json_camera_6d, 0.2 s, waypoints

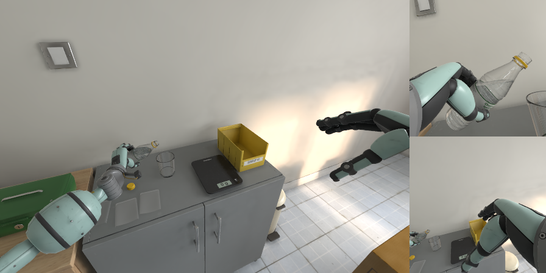R 233 18 320, -62 37 69, 22 -76 61, 96, tips 15 -12 123, 21 106 124, 4 106 125, -13 107 122. L -305 86 747, 11 14 98, 43 89 -18, 53, tips 16 -13 125, 21 -81 126, 4 -82 126, -13 -80 122. Camera 553, 0 -86 -50
{"right": {"position": [0.233, 0.018, 0.320], "rotation": [-0.749, -0.535, -0.390, 0.225, -0.760, 0.610], "gripper": 0.096, "thumb": [0.015, -0.012, 0.123], "index": [0.021, 0.106, 0.124], "middle": [0.004, 0.106, 0.125], "ring": [-0.013, 0.107, 0.122]}, "left": {"position": [-0.305, 0.086, 0.747], "rotation": [0.898, -0.439, -0.040, 0.426, 0.887, -0.176], "gripper": 0.053, "thumb": [0.016, -0.013, 0.125], "index": [0.021, -0.081, 0.126], "middle": [0.004, -0.082, 0.126], "ring": [-0.013, -0.080, 0.122]}}

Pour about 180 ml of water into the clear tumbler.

{"right": {"position": [0.233, 0.019, 0.319], "rotation": [-0.749, -0.535, -0.391, 0.225, -0.760, 0.609], "gripper": 0.096, "thumb": [0.015, -0.012, 0.123], "index": [0.021, 0.106, 0.124], "middle": [0.004, 0.106, 0.125], "ring": [-0.013, 0.107, 0.122]}, "left": {"position": [-0.306, 0.092, 0.749], "rotation": [0.944, -0.329, 0.025, 0.329, 0.932, -0.151], "gripper": 0.038, "thumb": [0.017, -0.036, 0.121], "index": [0.021, -0.070, 0.125], "middle": [0.004, -0.075, 0.124], "ring": [-0.012, -0.078, 0.121]}}
